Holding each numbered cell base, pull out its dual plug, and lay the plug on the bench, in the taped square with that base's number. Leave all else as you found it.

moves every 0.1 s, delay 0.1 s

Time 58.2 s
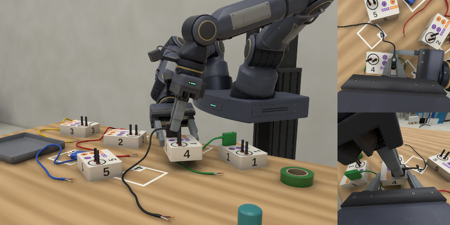C511 R508556439515541410401500484070e510506565 L505549441474596494484502599012e591469469

L500475502
L501478501501500500500
R501498501 L503487501
L503491501501499499500
hold
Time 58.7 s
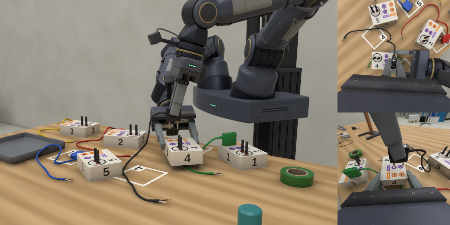C511 R509559439515543411401500483070e511507565 L505540441474596495484501599012e592465471

L501497502
hold
hold
hold
L498500494500499501500
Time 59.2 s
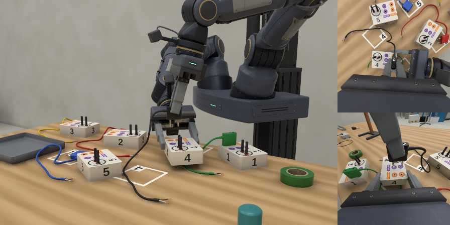C511 R509558439515543411401500483070e511507565 L505539441474597495483500599012e592465471

L494501485499498502500
L489502473499496504500
L484502462498494506500
L482503456497494507500
L481503454497494508500
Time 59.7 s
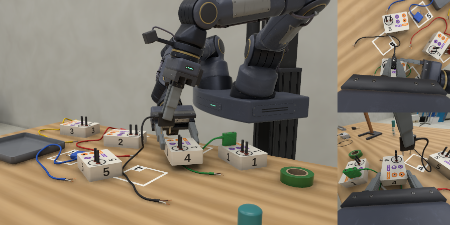C511 R509558439515543411401500484070e511507565 L499540427469595492477500597012e588471468

L482503453497493508500
L481503452497492508500
L480502452497492508500
L481503454497493507500
L485506464500492507500
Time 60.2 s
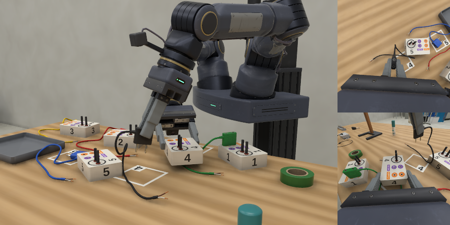C511 R509558439515543411401500484070e510507565 L490542404458590485466500594012e575485464

L489511475503491508500
L495516491508491508500
L500519505512491507500
L502518516514492505500
L504515522515493503500
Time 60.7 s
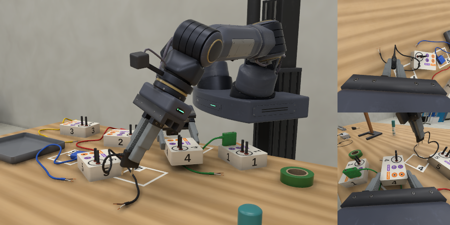C511 R509558439515543411401500483070e510507565 L485551394449585489451482585012e562498464

R500498502499500500500 L504511527516494501500
L505509530516495500500
L505507531516496499500
L505506530516496499500
L504505526513496500500
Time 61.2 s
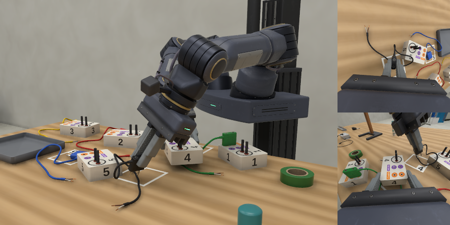C511 R509558439515542411401500483070e510507565 L487557407448585506444461573012e569501462

L503504519510497500500
L502501511
L501500506502500500518
hold
hold
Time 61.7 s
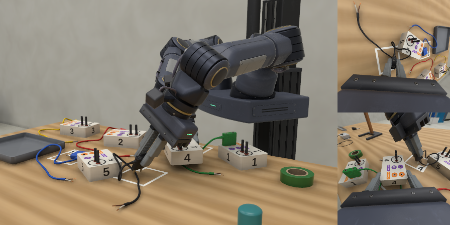C511 R509558439515542411401500483070e510507565 L488559415448584517441450563012e573502462

hold
hold
hold
hold
hold
L502500500
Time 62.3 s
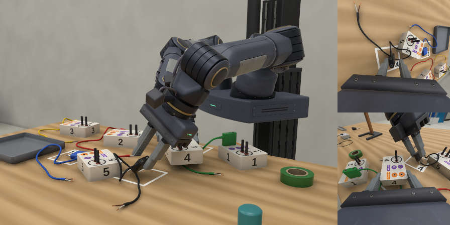C511 R509558439515542411401500483070e510507565 L488559415448584517441450563030e573502462

L503501498
L506500496
L507497495
L508487495
L507476497499501500511
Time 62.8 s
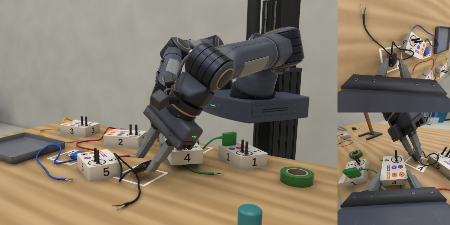C511 R509558439515542411401500483070e510507565 L490559412448584517441450563030e573502462

L510466503496503500500
L513462509493506500538
L516465515489509500500
L517475519487512500540
L519486521486513500540
